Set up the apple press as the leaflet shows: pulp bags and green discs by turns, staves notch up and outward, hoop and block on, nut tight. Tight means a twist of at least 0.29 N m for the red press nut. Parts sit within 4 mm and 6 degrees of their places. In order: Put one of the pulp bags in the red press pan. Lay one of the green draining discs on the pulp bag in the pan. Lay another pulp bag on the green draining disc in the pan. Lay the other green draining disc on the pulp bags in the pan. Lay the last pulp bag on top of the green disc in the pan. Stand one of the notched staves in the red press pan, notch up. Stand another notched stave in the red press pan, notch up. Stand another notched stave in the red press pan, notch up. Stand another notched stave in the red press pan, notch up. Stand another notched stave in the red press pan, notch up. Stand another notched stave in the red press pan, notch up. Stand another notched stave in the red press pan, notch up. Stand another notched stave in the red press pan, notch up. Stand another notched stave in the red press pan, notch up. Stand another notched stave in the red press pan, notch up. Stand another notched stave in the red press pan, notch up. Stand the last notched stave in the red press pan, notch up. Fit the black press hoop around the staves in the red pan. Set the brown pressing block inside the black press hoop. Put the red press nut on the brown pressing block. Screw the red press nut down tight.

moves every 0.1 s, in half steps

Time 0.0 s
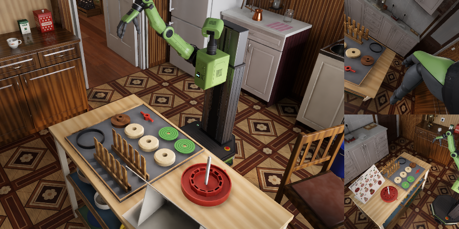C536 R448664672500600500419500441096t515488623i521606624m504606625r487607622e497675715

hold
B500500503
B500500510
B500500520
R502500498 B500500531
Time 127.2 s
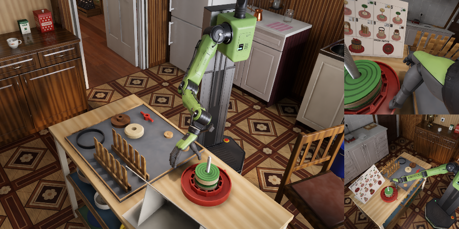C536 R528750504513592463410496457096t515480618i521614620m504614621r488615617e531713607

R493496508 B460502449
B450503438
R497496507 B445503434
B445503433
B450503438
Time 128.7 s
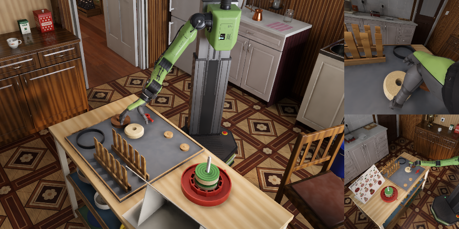C536 R460749573500592461401496489096t515480618i521614620m504614621r488615617e496713669

hold
hold
hold
hold
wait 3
R500502500
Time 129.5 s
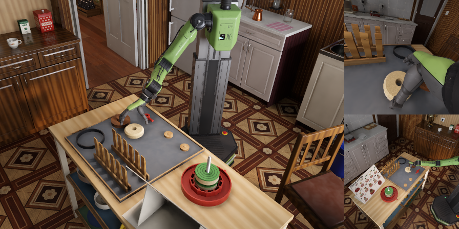C536 R460749573500592461401496489096t515480618i521614620m504614621r488615617e496713669

R500516502
R500530502500498498500
R500540502500496498500
R500538500500494500500
R500534500500494500500
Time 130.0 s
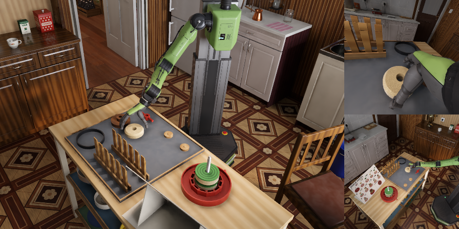C536 R460757574502592461401497486096t515480618i521614620m504614621r488615617e497715670

R500524500500494500500
R500514502
hold
hold
Rt500503502i500495503m500495503r500496503
Rt500510506i500488506m500487504r500488504
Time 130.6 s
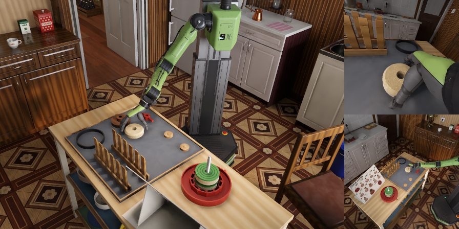C536 R460760574503592461401496484096t515480619i521613620m504614622r488614618e498715670

Rt500511505i500487505m500487503r500488504
Rt500511504i500493503m500490502r500490502
R502500500t500501501i500501500m500499501
Rt500508503i499497501m500497501
Rt501516504i499491503m500494501
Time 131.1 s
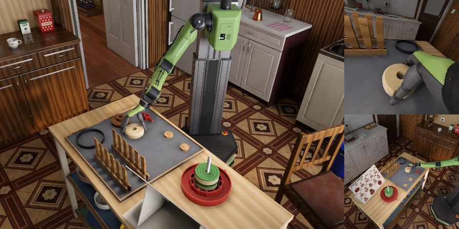C536 R460760574503592461401496484096t514487623i521606624m504604625r488601622e498715670

Rt501522504i499488503m500492500
R500500500
R500494498500502500500t501523504i499486503m500490500r500496500
R500482498500504500500t501522504m500489501r500496501
R500464500500506500500i499486504m501489501
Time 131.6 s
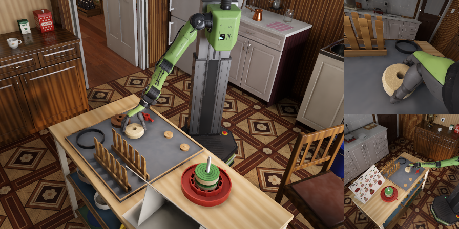C536 R460759574503592461401497485096t515489623i521605624m503603625r487599622e498715670

R502450502500508500500
R502454502500508500500
R500466500
R500484498500502500500
R500494500
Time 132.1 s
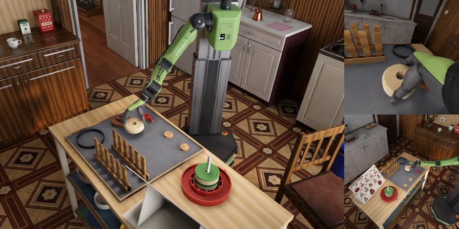C536 R460750574501592461401496490096t515488623i521604625m504602625r487599622e496713669

hold
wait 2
Rt499523504i499489503m501492500r500499500
R502498500
hold
hold
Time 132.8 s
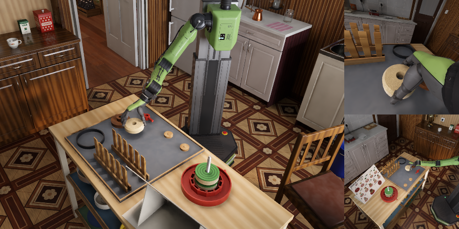C536 R460750574501592461401497490096t514488623i521604625m503602625r487599622e496713669

R499472496500502500500
R496446491500504500500
R493420487500506502500
R492408491500508502500
R491398494500510500500
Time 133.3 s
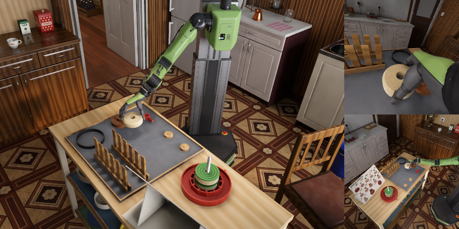C536 R458736572498592461400496494096t514488623i521604625m503602625r487599622e495709665

R491398498500510500500
R495400503500508500500
R495404507500508500500
R496418509500508500500
R498440509500506498500
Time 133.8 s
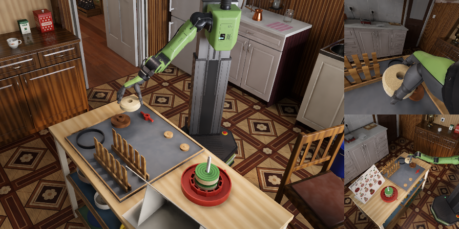C536 R456712572496592461400496502096t514488623i521604625m503602625r487599622e492700658

R499468506t501523504m501491500r500498500
hold
hold
hold
B503500504
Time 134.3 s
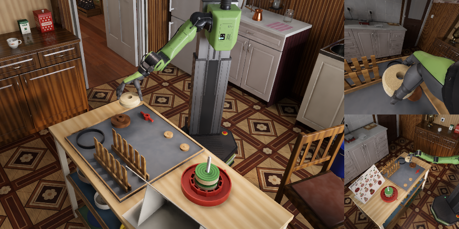C536 R456708573495592461400497504096t514488623i521604625m503602625r487599622e492698657

B512500515
B525501530
R508502490 B537501540
B547501547
B554502557
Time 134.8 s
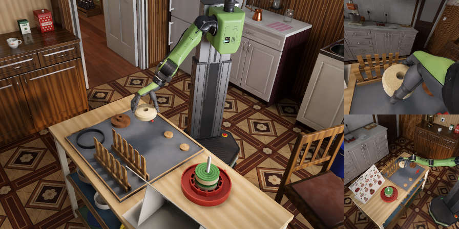C536 R478708547500592461400497492096t514489623i521604625m503602625r487599622e506698630

R502496502 B558502565
B557502566
B553502562
B547501556
B537500544
